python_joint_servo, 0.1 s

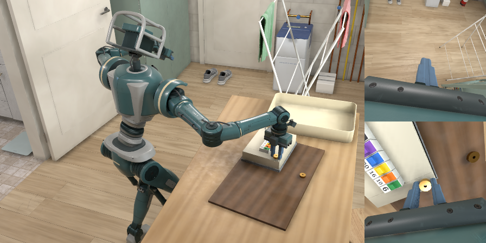R joints 98 111 -94 86 -93 94 -26, 224 -668 85, 0 1 -100, 3 -100 -1, 24. L joints 79 67 -75 106 53 -62 -129, 586 352 154, 73 6 -68, 10 -99 2, 0. Torso joints 353. Base. Camera -1037 -1394 1173, 59 61 -53, 70 -72 -5
right.servo_j([1.715, 1.933, -1.632, 1.500, -1.618, 1.641, -0.460])
right.gripper.move(0.024)
left.servo_j([1.380, 1.175, -1.312, 1.849, 0.924, -1.082, -2.243])
left.gripper.move(0.000)
torso.move(0.353)
base.move(0.000, 0.000, 0.000)

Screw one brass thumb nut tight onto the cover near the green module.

right.servo_j([1.748, 1.934, -1.655, 1.496, -1.625, 1.653, 0.082])
right.gripper.move(0.015)
left.servo_j([1.376, 1.176, -1.314, 1.850, 0.920, -1.078, -2.240])
torso.move(0.354)
